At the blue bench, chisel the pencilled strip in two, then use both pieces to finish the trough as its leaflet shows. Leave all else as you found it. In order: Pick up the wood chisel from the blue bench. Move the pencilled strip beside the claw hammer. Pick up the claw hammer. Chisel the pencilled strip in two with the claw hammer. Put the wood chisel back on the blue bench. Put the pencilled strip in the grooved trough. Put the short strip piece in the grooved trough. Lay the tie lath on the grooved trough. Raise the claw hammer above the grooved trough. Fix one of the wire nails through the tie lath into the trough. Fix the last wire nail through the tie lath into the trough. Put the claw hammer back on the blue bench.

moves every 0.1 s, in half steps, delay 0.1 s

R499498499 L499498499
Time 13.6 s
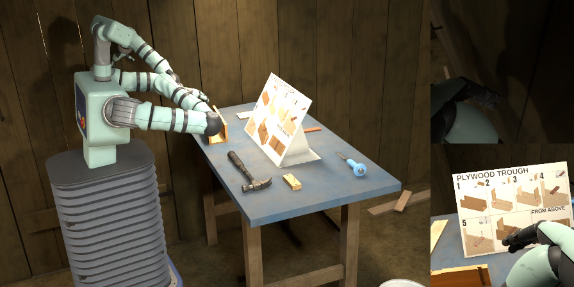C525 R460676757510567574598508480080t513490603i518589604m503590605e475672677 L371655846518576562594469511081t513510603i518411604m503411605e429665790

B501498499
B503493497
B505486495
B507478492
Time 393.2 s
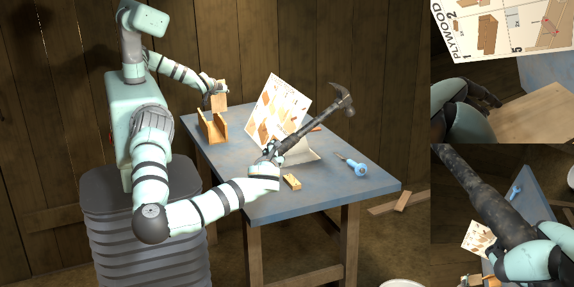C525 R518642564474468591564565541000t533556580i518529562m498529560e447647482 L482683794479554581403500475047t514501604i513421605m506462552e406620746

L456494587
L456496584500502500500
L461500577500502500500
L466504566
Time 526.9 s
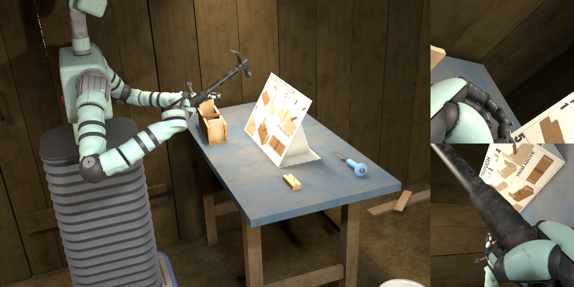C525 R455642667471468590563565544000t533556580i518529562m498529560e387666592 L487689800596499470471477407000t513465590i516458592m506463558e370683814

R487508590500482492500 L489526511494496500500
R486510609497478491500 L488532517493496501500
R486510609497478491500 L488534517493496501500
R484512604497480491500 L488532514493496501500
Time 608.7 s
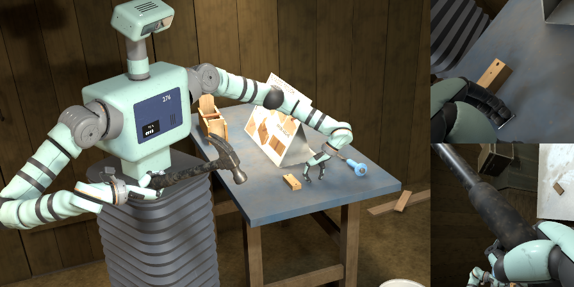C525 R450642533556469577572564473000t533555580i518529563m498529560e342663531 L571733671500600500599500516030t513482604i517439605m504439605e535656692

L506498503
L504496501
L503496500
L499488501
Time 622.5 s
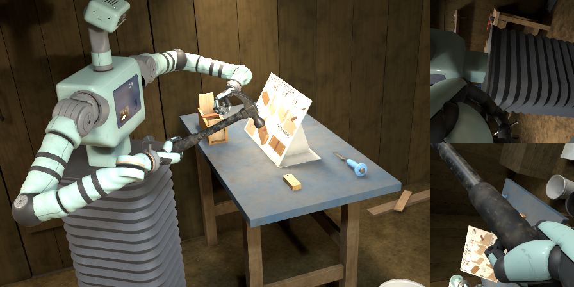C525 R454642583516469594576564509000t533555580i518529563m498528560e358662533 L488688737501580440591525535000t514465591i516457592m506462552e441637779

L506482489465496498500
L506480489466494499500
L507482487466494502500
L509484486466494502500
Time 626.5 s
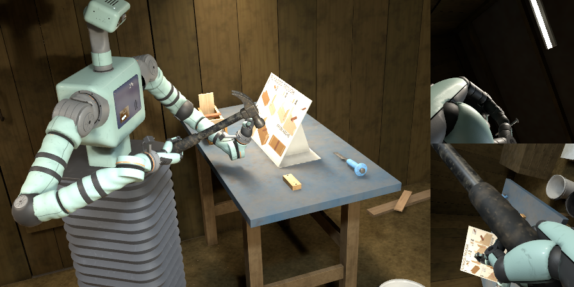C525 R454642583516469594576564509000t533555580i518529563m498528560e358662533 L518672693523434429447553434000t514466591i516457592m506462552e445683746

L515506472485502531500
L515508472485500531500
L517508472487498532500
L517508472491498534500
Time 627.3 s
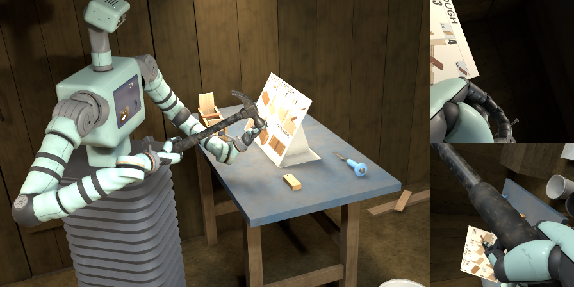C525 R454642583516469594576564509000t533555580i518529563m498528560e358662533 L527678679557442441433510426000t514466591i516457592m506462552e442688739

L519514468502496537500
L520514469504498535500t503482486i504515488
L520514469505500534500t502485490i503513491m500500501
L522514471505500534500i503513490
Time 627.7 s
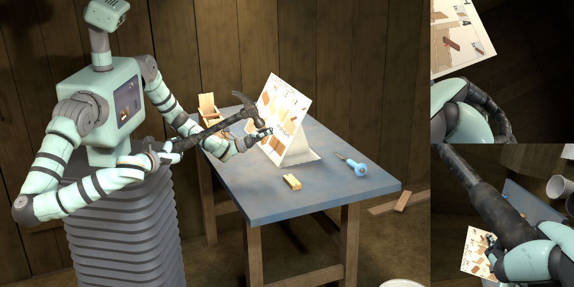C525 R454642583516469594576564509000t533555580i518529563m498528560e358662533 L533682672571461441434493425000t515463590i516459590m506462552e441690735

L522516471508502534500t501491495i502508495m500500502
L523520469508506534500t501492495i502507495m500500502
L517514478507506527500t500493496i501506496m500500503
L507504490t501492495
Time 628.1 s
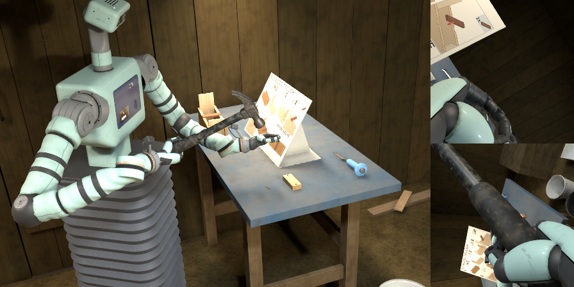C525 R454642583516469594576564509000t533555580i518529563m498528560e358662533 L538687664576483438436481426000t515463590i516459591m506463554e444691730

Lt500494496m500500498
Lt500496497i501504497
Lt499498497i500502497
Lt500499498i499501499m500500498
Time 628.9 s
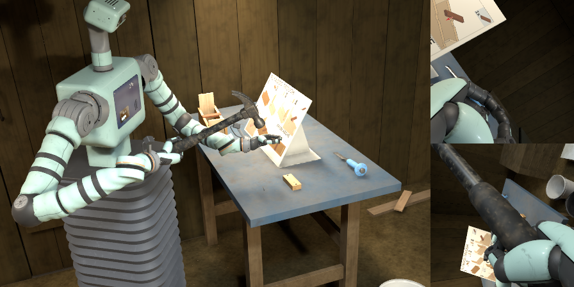C525 R454642583516469594576564509000t533555580i518529563m498528560e358662533 L539688664577486437436480426000t514465590i516456591m506462553e445690729

Lm500500502
Lm500500502
L497498503501500501500t500499499
L494504503511506506500t500502499i500498500m500500502
L490512504524512510500t500507500i500492501m500500504
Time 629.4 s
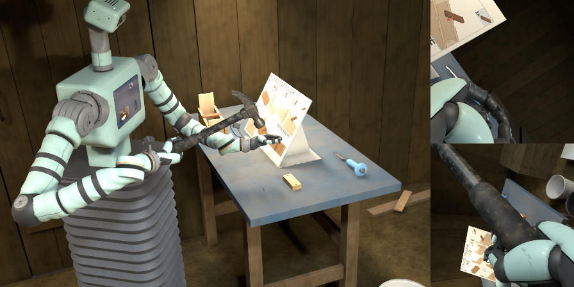C525 R454642583516469594576564509000t533555580i518529563m498528560e358662533 L538688664576488437435480426000t514466590i516456591m506463557e445690730

L487516504530514510500t500510501i499489501m500500505
L489516503530514510500i499492501
L489514503530514513500
L489516503530514513500t500501500
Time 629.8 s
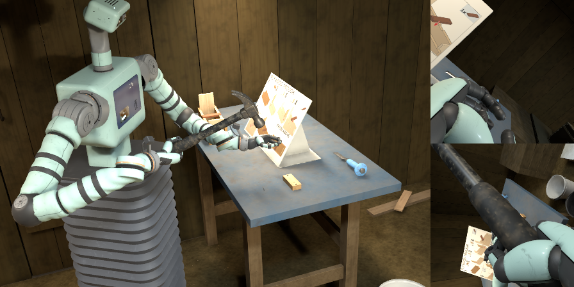C525 R454642583516469594576564509000t533555580i518529563m498528560e358662533 L536693664570509429429491430007t514475590i516446592m506463562e446687736

L490516501531516512500i499501500
L490516501531516512500
L489514503531514512500t501499500
L489514503531514512500
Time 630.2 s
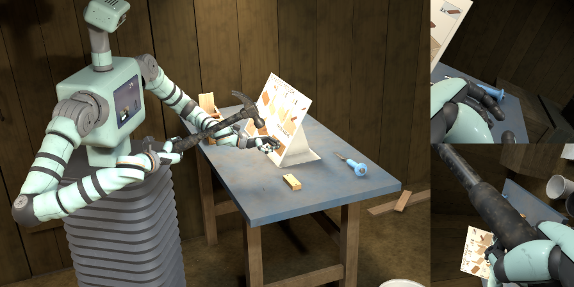C525 R454642583516469594576564509000t533555580i518529563m498528560e358662533 L534698663560532426422500437008t514475590i515447592m506463562e451681743

L490514501528514512500
L490516501528514512500t500499500
L489516500531516512500
L490514498531516512500
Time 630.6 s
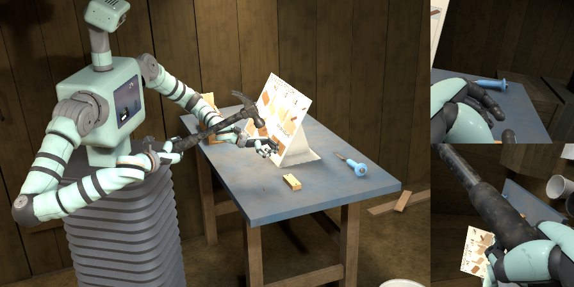C525 R454642583516469594576564509000t533555580i518529563m498528560e358662533 L532703663549553430416507446007t515474590i515447592m506463562e457675746

L490516498530514513500
L490516498530514513500
L489514500530514513500
L489514500531514512500
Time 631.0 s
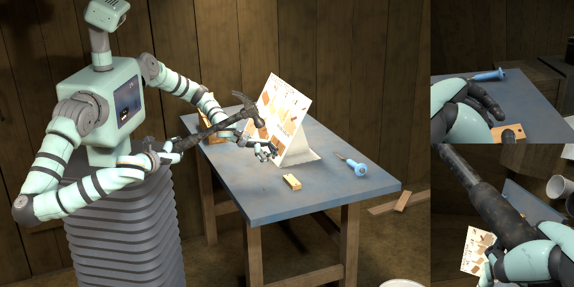C525 R454642583516469594576564509000t533555580i518529563m498528560e358662533 L529708663536572440410510458006t515474590i515447592m506463562e463668747

L490516498531514512500
L490516496531514512500e520492483
L489516494530514513500e476550473
L489516497530514513500e459568467
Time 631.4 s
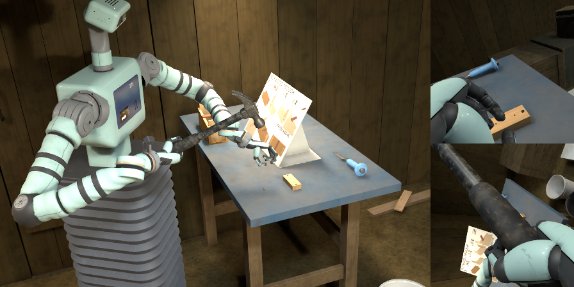C525 R454642583516469594576564509000t533555580i518529563m498528560e358663533 L527712662524587456405511470006t515474590i515447592m506463562e469664745

L487518501531514512500e476546467
L489520500531514512500e496522467
L492520497530514510500e509510469
L492516497530514510500e516500471
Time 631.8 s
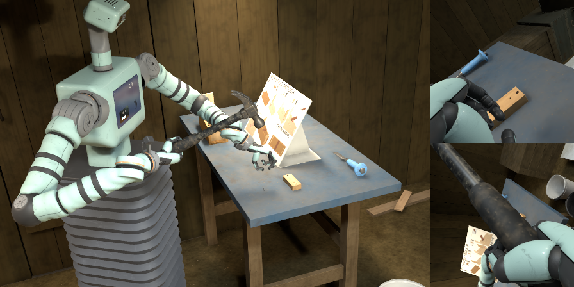C525 R454642583516469594576564509000t533555580i518529563m498528560e358662533 L525717662511596475402507483006t515474590i515447592m506463562e463675738

L490518496531514512500e520496472
L492520497530514510500e519496471
L493524498521510507500e503510475
L493528501513506504500e486522477
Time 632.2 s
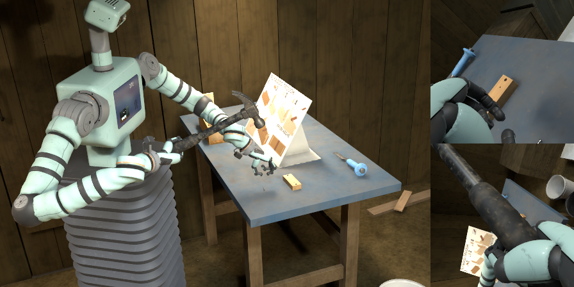C525 R454642583516469594576564509000t533555580i518529563m498528560e358662533 L523723662502600496400502494006t515474590i515447592m506463562e467675731

L493534501e473532478
L496534501e469532480
L497522503e480520488
L500506503e493506496
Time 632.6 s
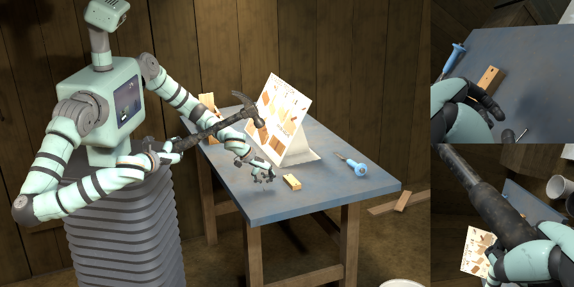C525 R454642583516469594576564509000t533555580i518529563m498528560e358662533 L522730662500600500400500496006t515474590i515447592m506463562e462681727

Le499502499
L499496501500500500500
hold
hold
L499504504500498500500
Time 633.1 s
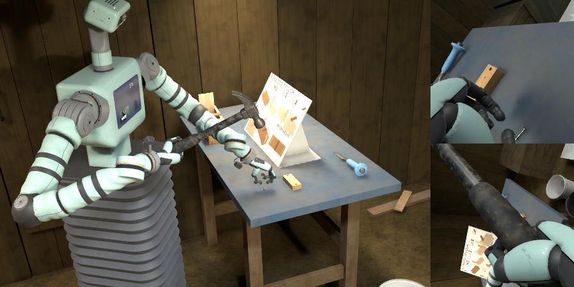C525 R454642583516469594576564509000t533555580i518529563m498528560e358662533 L522731662500600500400500496006t515474590i515447592m506463562e461681726

L497510506500494500500e485514490
L497512506499494499500e479518487
L496512504499494499500e483516488
L496510504500494500500e489510491
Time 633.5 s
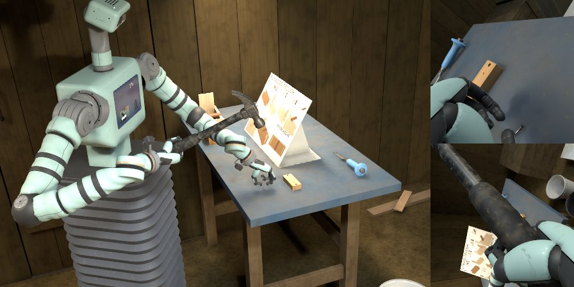C525 R454642583516469594576564509000t533555580i518529563m498528560e358662533 L522733662500600500400500493006t515474590i515447592m506463562e459684725

L496510504500496500500
L499508504
L499508504
L499506501
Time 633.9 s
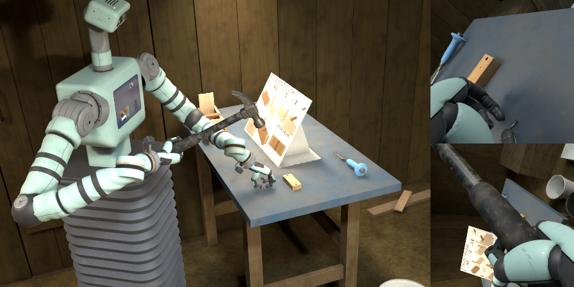C525 R454642583516469594576564509000t533555580i518529563m498528560e358662533 L522736662500600500401500490006t515474590i515447592m506463562e457685723

L499506501
Li500501500
hold
Li500501500
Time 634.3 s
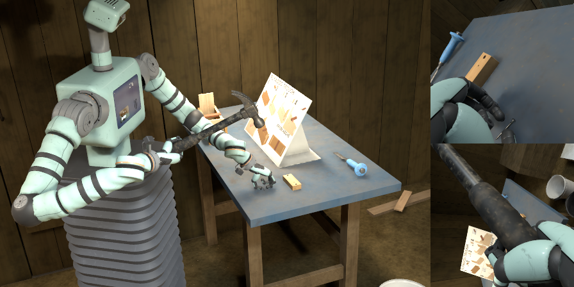C525 R454642583516469594576564509000t533555580i518529563m498528560e358662533 L522737663500600500401500490006t515473590i515447591m506463562e457686723

Lt500497499i500504499m500500498
Lt501495498i501505498m500500497
hold
Li500503499m500500497
Li500502500
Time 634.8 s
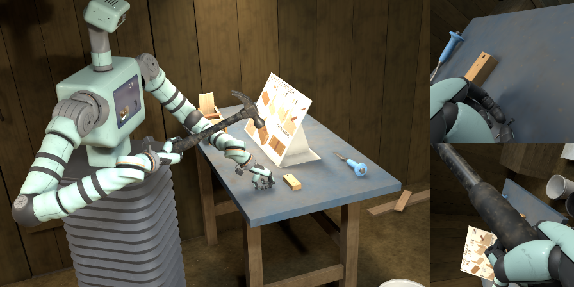C525 R454642583516469594576564509000t533555580i518529563m498528560e358662533 L522738662500600500401500490000t515470589i516452589m506463559e457686723

Lt500499500m500500497
Lt500499500i500501501
Lt500498500i500502500m500500497
hold
Lt500498500i500502500m500500498
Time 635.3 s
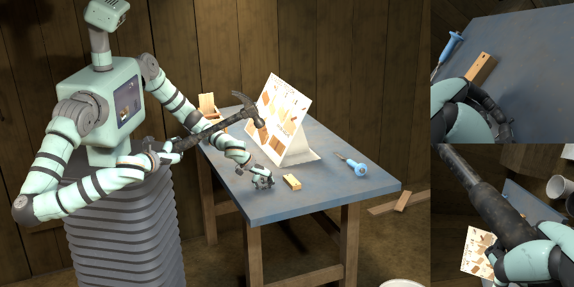C525 R454642583516469594576564509000t533555580i518529563m498528560e358662533 L522738662500600500401500490000t516468588i516454589m506463556e457686723

Lm500499498
Lt500498500
Li500502500
hold
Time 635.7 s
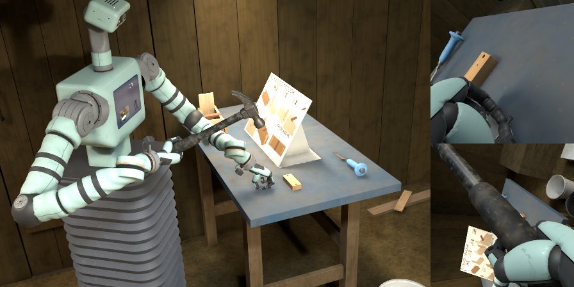C525 R454642583516469594576564509000t533555580i518529563m498528560e358662533 L522738662500600500401500490000t516466589i516455589m506462553e457686723

Li500501500
Lm500500501
Li500501500
Lm500501502
hold
L499494501
L499490501
L499486504i500502500
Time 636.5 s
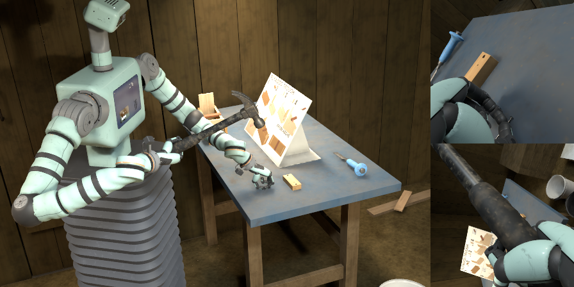C525 R454642583516469594576564509000t533555580i518529563m498528560e358662533 L522737662500600500401500490000t516466589i516455590m506463555e457686723

L499484504t500498499
L499484501t500497499i501503499m500499499
L499484501
L499482504
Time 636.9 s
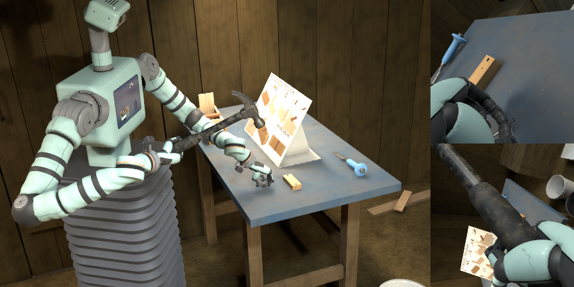C525 R454642583516469594576564509000t533555580i518529563m498528560e358662533 L522735662500600500401500490000t515466589i516456590m506463554e457685723

L499482504i500503499m500500499
L499482501
L499484501
L497488503t500496498
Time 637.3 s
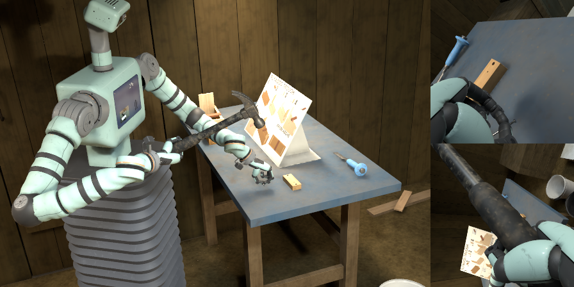C525 R454642583516469594576564509000t533555580i518529563m498528560e358662533 L522731663500600500401500490000t515466590i516456591m506462553e459684724

hold
hold
hold
L499486501
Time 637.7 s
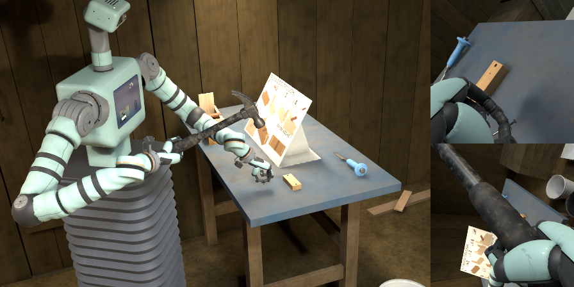C525 R454642583516469594576564509000t533555580i518529563m498528560e358662533 L522730663500600500401500490000t515466590i516456591m506462553e459684725

L499474501
L500470503
L499468501499498499500i501504498
L494472497499490490500
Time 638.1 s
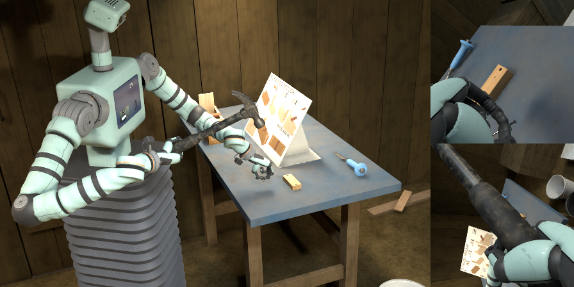C525 R454642583516469594576564509000t533555580i518529563m498528560e358662533 L522726662500600500400500490000t515466590i516456591m506462553e460682726

L492476491500482480500
L492478489500480475500
L492478489496480473500
L493478490495482472500
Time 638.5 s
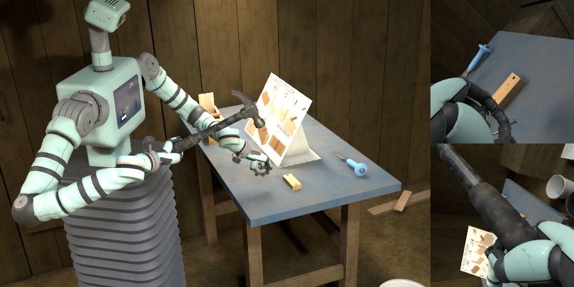C525 R454642583516469594576564509000t533555580i518529563m498528560e358662533 L521721661513599500403513479000t515466590i516456591m506462553e460683724

L492480491493484473500
L493480493491486473500
L493480493489488472500
L493480493486490472500
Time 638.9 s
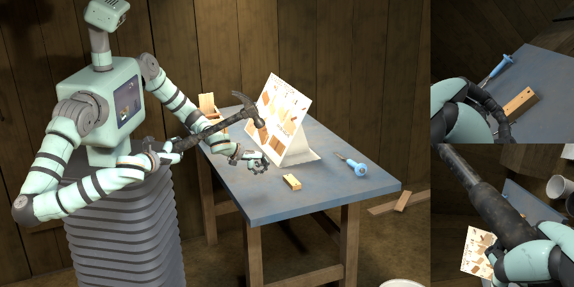C525 R454642583516469594576564509000t533555580i518529563m498528560e358662533 L521717658533594497411530466000t514466590i516456591m506462553e458685722

L493482493483492471500
L494482494482494473500
L496480493479496473500
L496482496478498474500
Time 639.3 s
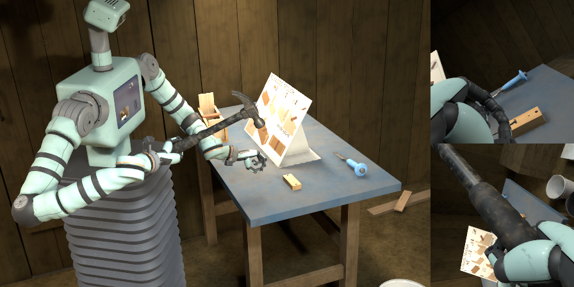C525 R454642583516469594576564509000t533555580i518529563m498528560e358662533 L520713656552585489421543456000t514466590i516456591m506462553e454688721

L497482497476498476500i500503498
L497482497475500480500
L499482496473502481500
L500484497472502483500
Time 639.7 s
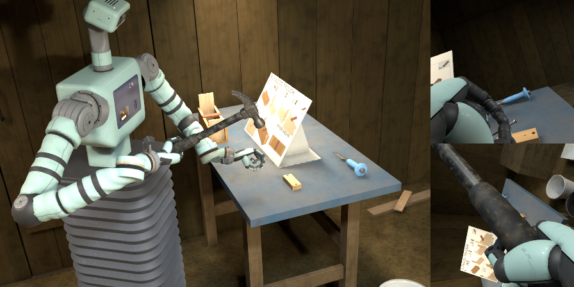C525 R454642583516469594576564509000t533555580i518529563m498528560e358662533 L520709654566571476430547447000t514466590i516456591m506462553e451689723

L500484500471502484500
L500484500469504485500e504494516
L501484501469506488500
L504484501469504491500
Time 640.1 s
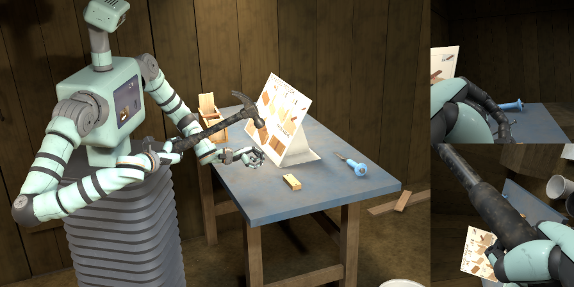C525 R454642583516469594576564509000t533555580i518529563m498528560e358662533 L521705652573555460434542438000t514466590i516456591m506462553e450689726

L504484501468504492500
L506484503468504495500
L506486506467504498500
L506486506467504498500
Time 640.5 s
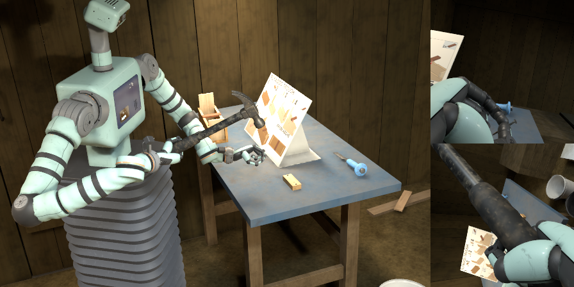C525 R454642583516469594576564509000t533555580i518529563m498528560e358662533 L522702652574540446434530431000t514466590i516456591m506462553e451688729

L508486506467504498500
L510488507466504499500
L511490509466504499500
L514490512466504499500
